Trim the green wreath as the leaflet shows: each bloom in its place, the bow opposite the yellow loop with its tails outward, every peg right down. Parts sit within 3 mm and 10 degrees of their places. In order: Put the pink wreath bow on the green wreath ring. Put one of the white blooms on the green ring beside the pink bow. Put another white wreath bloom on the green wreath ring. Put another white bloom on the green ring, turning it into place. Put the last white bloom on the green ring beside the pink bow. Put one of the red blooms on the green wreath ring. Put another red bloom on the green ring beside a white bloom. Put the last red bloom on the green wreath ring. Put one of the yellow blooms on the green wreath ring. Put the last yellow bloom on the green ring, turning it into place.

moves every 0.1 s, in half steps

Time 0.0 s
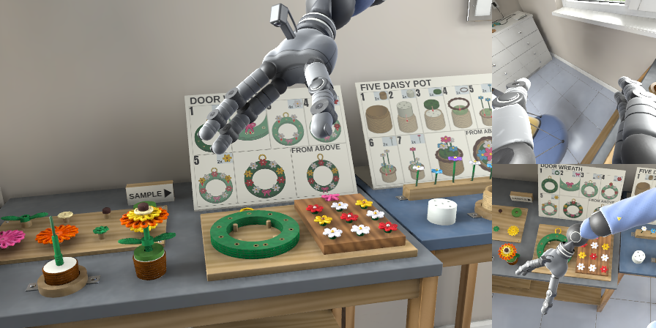C517 R501533388456557431426521564152t500408677i515590678m485590678e633427472

R499498498t500501500i500499500m500499500
R502500507501504498500t500509500i500491500m500491500
R510504519500512492500t500512500i500488500m500488500
R516508535499524487500t500511499i500489499m500489499
R523512547502532484500t500508499i500490499m500490499
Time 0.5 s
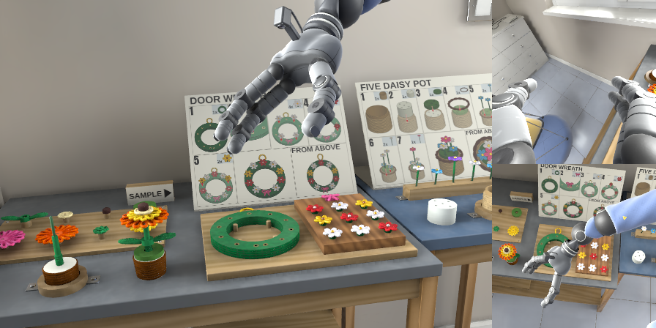C517 R503534394452560436436526573133t500421677i515577678m485577678e637426473

R527514557505538483500t500506500i500489500m500489500e547468479
R526514560507542481500t500506500i500488500m500488500e546458467
R526514558509544480500t500506500i500488500m500488500e540454459
R526514558511546480500t500507500i500488500m500488500e532450450
R524512558511546480500t500508500i500488500m500488500e523448444
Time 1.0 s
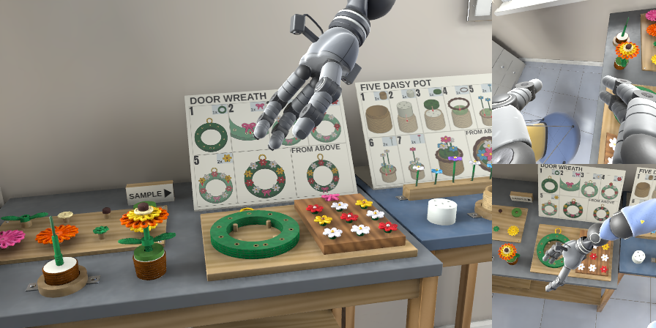C517 R510539411443572461474528592105t500431677i515559678m485559678e648415464

R524514558511546480500t500509500i500488500m500488500e516458448
R524514558511546480500t500509500i500488500m500488500e515478473
R524514558511546482500t500509500i500488500m500488500e507480475
R524514558509546482500t500509500i500488500m500488500e493472463
R522516557509548482500t500510500i500488500m500488500e490484477
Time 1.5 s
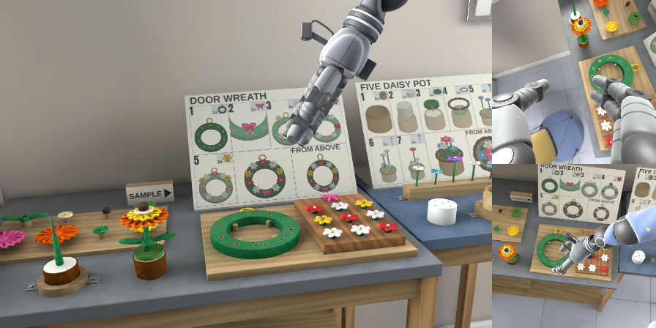C517 R517543428445583491518522596073t500445677i515541678m485541678e651408455

R522514557506548485500t500510500i500495500m500495500e490496491
R525516562505550489500t500512500i500495500m500495500
R526516565504550493500t500512500
R525518562503550497500t500503500i500499500m500499500e487508509
R525518562501552498500t500507499i500493499m500493499e490518524
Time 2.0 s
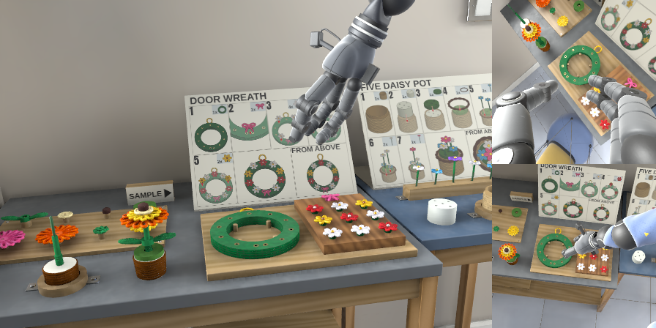C517 R524548445452587515559519579053t500459677i515535678m485535678e649407454

R526520567500552500500t500504500i500499500m500499500
R526520567500550500500t500508499i500495499m500495499
R525522564498550501500t500515497i500491498m500491498
R525524564495550503500t500501500i500502500m500502500e478506505
R525528564493550502500i500505501m500505501
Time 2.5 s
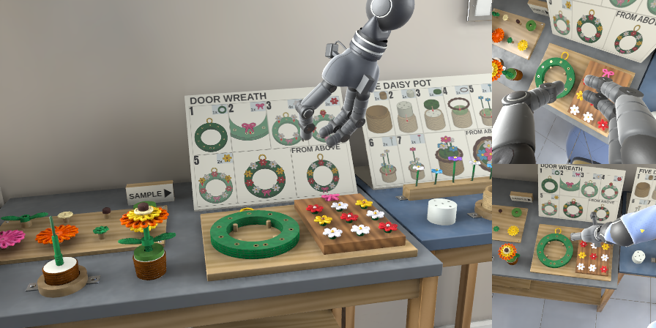C517 R531554464461587531587523544037t500469675i515529677m485529677e646409456

R523528562485546500500
R520530557478542498500
R519532555471540492500
R516534548469536486500
R512538540470532480500e487564565
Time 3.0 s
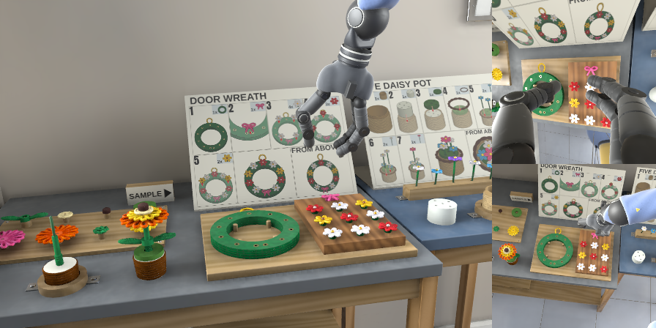C517 R537563479478595521598522504046t500465676i515534678m485534678e646417467

R511544538469528475500e477572566
R509552536471524476500e462564552
R506554531475520477500e453560546
R505552520482512481500e462568550
R503550511489508487500e473566547
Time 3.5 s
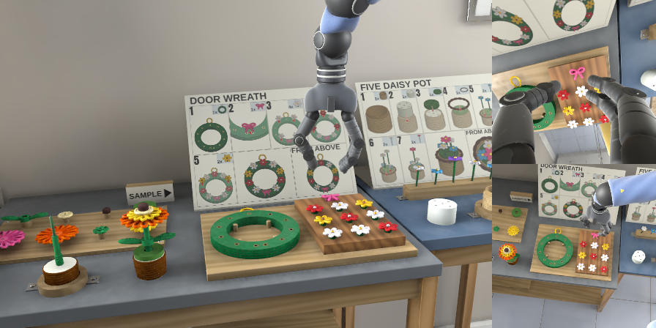C517 R539578487499600501599501484046t500465676i515534678m485534678e638435481

R503544505
R500536500
R499526498
R499522496
R499516498500500500500
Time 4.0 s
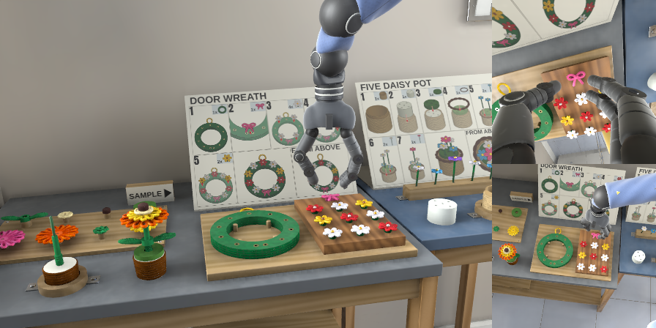C517 R539586487500600500598500483046t500465676i515534678m485534678e635442486

hold
hold
hold
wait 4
R499496496
hold
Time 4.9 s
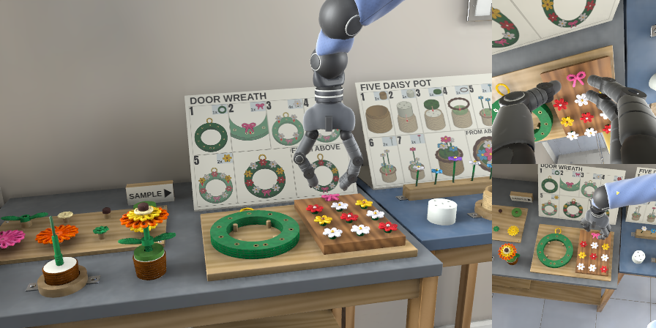C517 R539587487500600500598500483046t500465676i515534678m485534678e635443486

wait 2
R500500500
R502504501
R503508503501500498500
R503508503
R503508503
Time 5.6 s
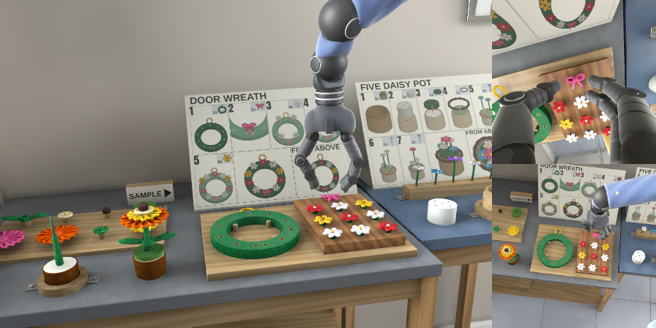C517 R540588488501600500598499483046t500465676i515534678m485534678e634444487

R503508503
R503508503
R500506500
R499506498
R499506498
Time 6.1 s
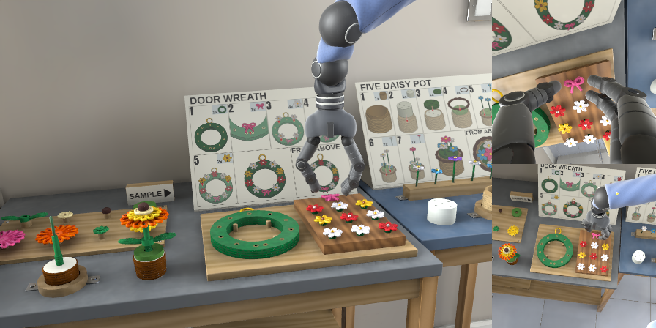C517 R541591489501600500598499483046t500465676i515534678m485534678e634446488

R501506498e504524516
R501506498e508532523
R501508498e507532520
R499506496e501520513
R497506495
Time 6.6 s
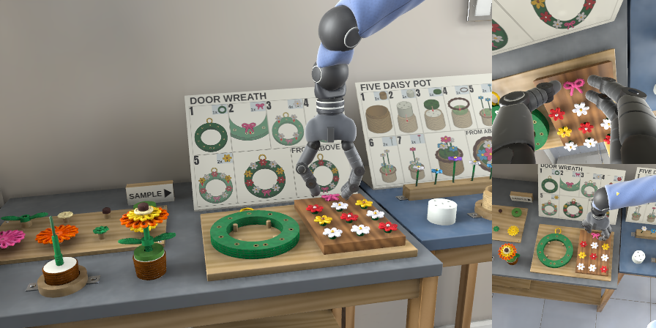C517 R541593489501600499598499483046t500465676i515534678m485534678e635451491

R499504496
R499506496
R501504496
R500504494
R500504494
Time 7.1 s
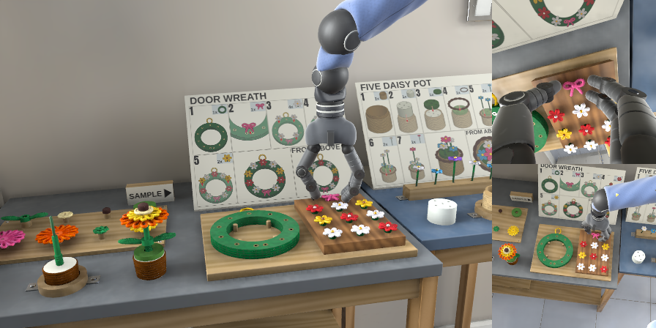C517 R541595488501600500598499483046t500465676i515534678m485534678e635452492

R499504496
R499498498
Rt500499501
hold
R501498498
hold
Rt500499500
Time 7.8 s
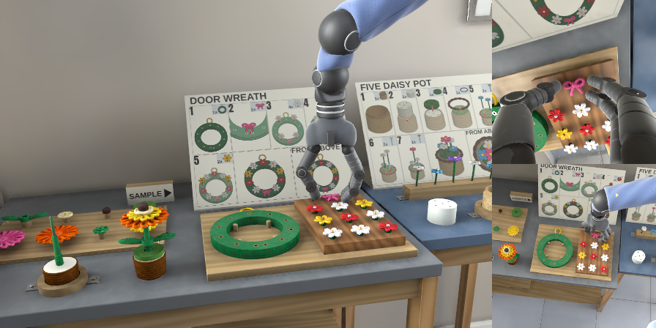C517 R541595488501600500598499483046t500465677i515534678m485534678e635452492

Rt500504500i500496500m500496500
Rt500505500i500495500m500495500
R501500498t500505500i500495500m500495500
Rt500506500i500495500m500495500
Rt500502500i500499500m500495500
Rt500501500m500499500
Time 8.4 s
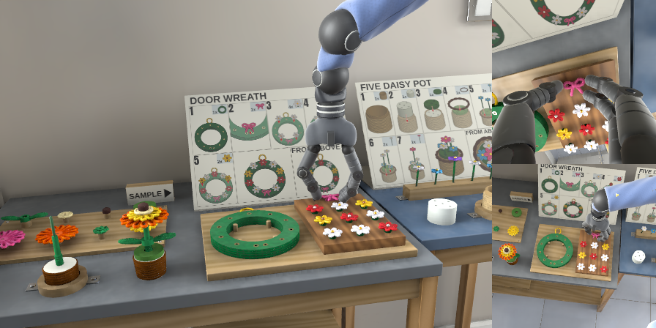C517 R541595488501600500598499483037t500469677i515529678m485528678e635452492

Rt500505498i500497499m500498499
Rt500509497i500494498m500496498
Rt500512497i500492498m500493498
hold
Rt500510497i500492498
R501490498t500507498i500494499m500495499
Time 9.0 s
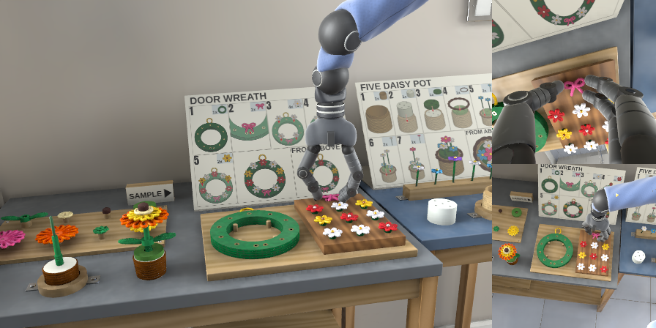C517 R541595488501600500598499483035t500470676i515528678m485527678e635452492

R501480498t500504499i500496499m500497499
R499470498
R497464495
R490460489
R483460479
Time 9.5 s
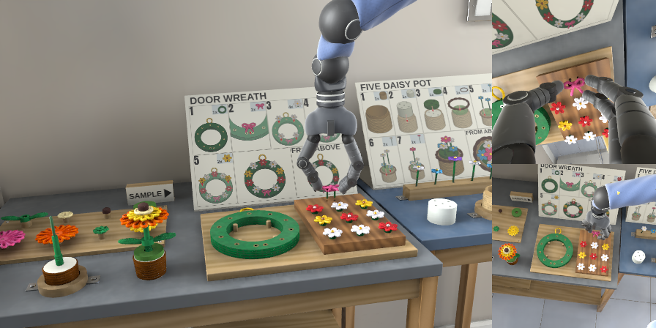C517 R540588487501600500598499483036t500470677i515529678m485527678e636448490

R466470458
R448482439e449492482
R435492423e431498478
R431496418e425504478
R429498415e425508478
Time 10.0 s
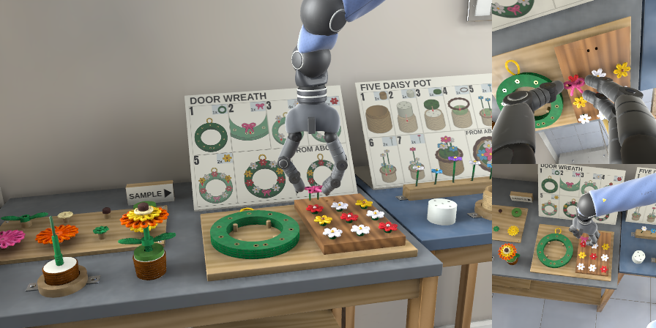C517 R527584471501600500598499483036t500470677i515529678m485527678e623446485

R431498416e426508476
R431498416e426510474
R431498416e425512470
R431498416e426512468
R431498418e428512467
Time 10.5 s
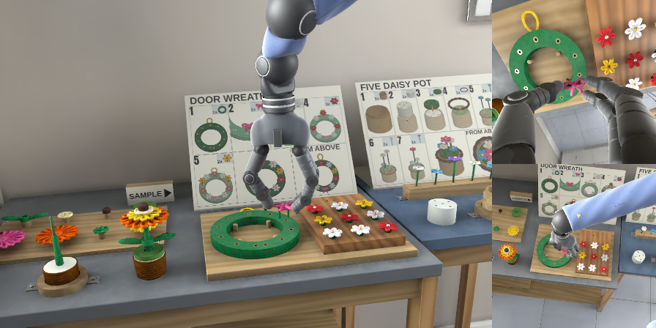C517 R509584450502600500598498483036t500470677i515529678m485527678e603447476

R440500429
R451506442
R469512461
R483516479
R494512492
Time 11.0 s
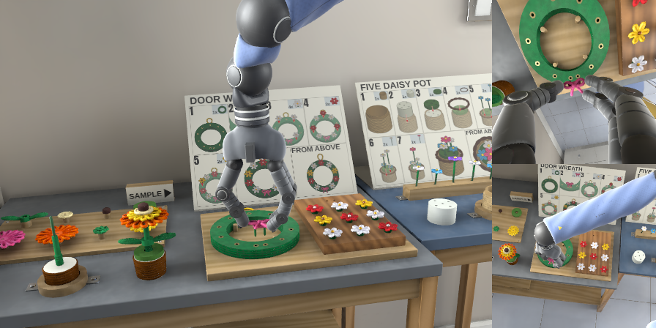C517 R498586437502600500598498483036t500470677i515529678m485527678e590450470

hold
R501500498501500502500
hold
hold
hold
R501500498
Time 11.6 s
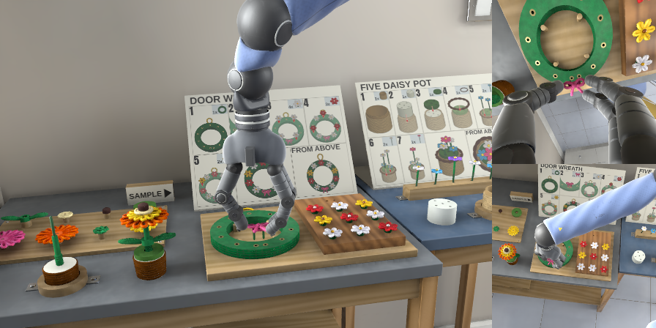C517 R498588437501600500598499483036t500470677i515529678m485527678e590451470

R502504499
R502506499
R502506499
R503506497
R501508496
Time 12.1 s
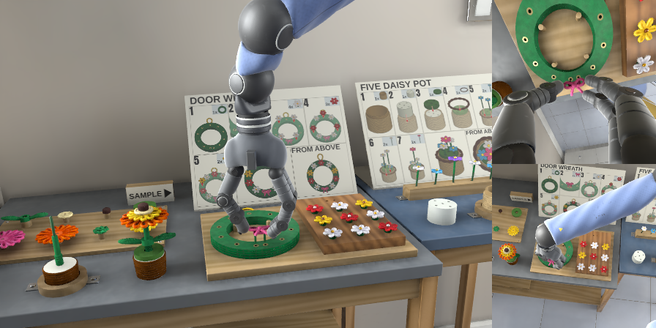C517 R498589436501600500598499483036t500470677i515529678m485527678e590452471

R501508498
R501506498
R501504498
R501504498
R501506498
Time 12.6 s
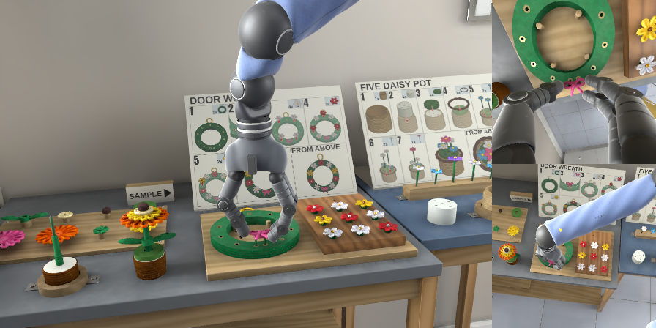C517 R498591436501600500598499483036t500470677i515529678m485527678e589453472

R501508498
R501510498
R499508498
R499508498
R501508498
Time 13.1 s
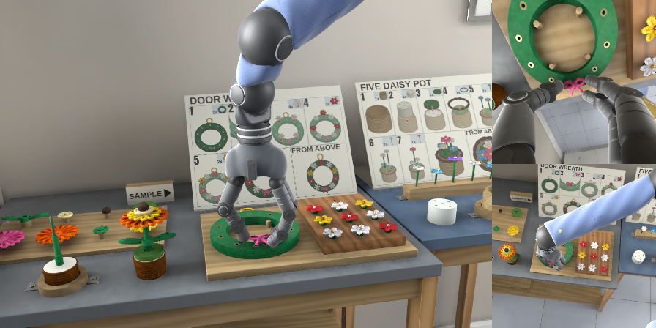C517 R498594436501600500598499483036t500470677i515529678m485527677e588455472

R501508498
R501508498i500495499m500498500
R499506498
R501498498
hold
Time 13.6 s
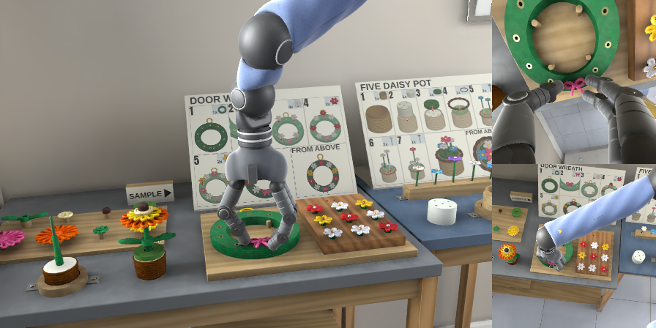C517 R498595437501600500598499483036t500470677i515529678m485527677e588456472

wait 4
Rt500504499i500496499
Rt500502500i500498500m500499500
Rt500499500i500501500m500501500
Rt500498500i500502500m500502500
Rt500497500i500503500m500504500
Rm500503500
R499498498
hold
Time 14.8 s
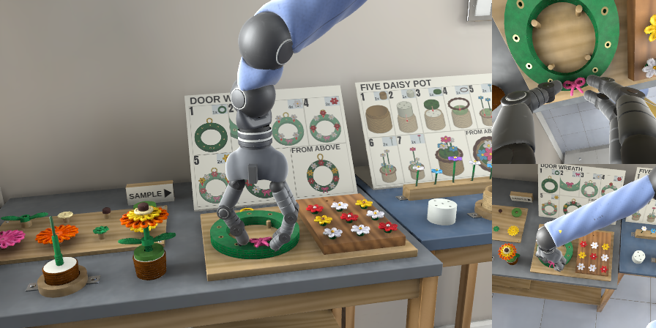C517 R498595436501600500598499483042t500467677i515532678m485530678e588456472

R499496498m500501500
R501484498
R504470499500502500500m500501500
R520464501500512500500m500501500
R540466504501522498500
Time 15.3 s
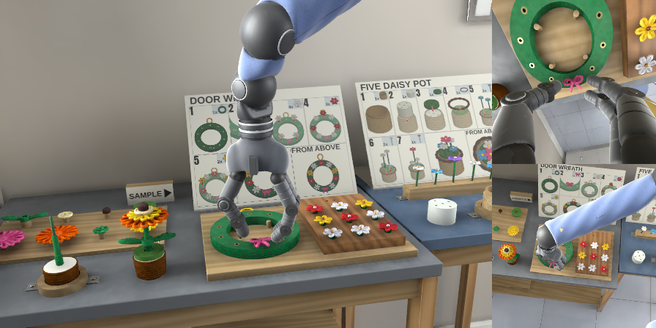C517 R500591437501600500598500479043t500466677i515532678m485531678e591453473

R562478508500528500500
R577488512500534500500m500501500
R586496512498536499500e570502541
R586498510499536498500
R584498510501536498500
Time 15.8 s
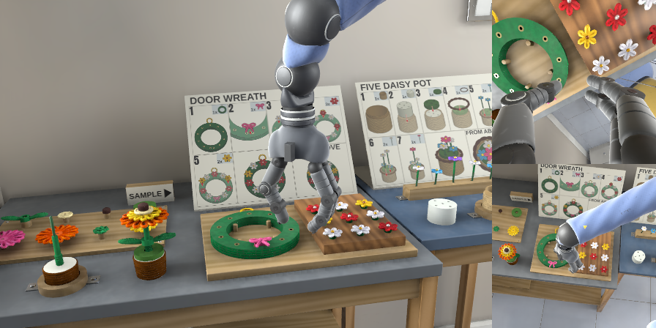C517 R520588440500600500587500451043t500466677i515532678m485532678e608452482

R584498512501536498500
R584498512499536498500e574506534
R582500511499536498500e573504529
R572502509501532498500
R560502507501526498500
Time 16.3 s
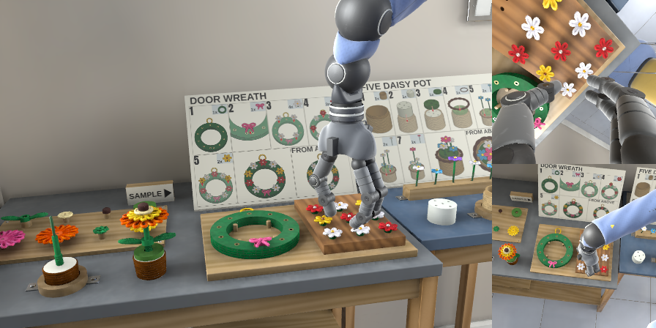C517 R541588444500600499567499426043t500466677i515532678m485532678e627453490

R538508504501516498500
R518512501501510498500
R507512498
hold
hold
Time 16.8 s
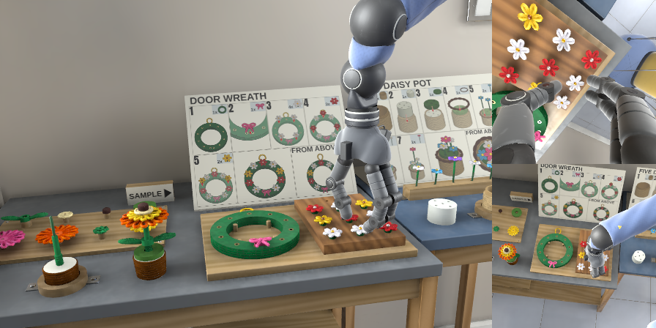C517 R547590445501600499560499420043t500466677i515532678m485532678e631455493

hold
hold
R499500498t500502500i500499500
R501504498499500502500t500507498i500495499m500496499
R502508499t500502500i500499500m500499500
R502510499t500507498i500494499m500494499
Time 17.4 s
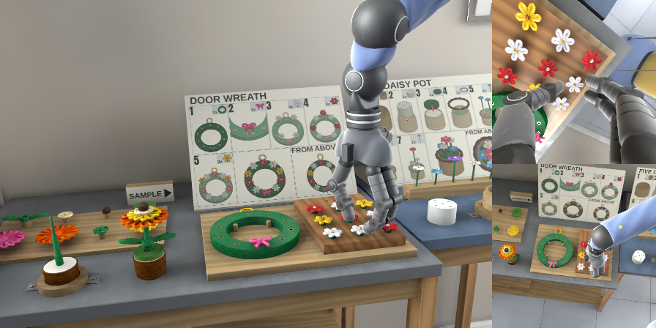C517 R548592445500600499560499420037t500470676i515529678m485531677e632456493

R499510498t500498501i500500501m500499501
R499510498
R499510498i500502500
R499508498
R499506498
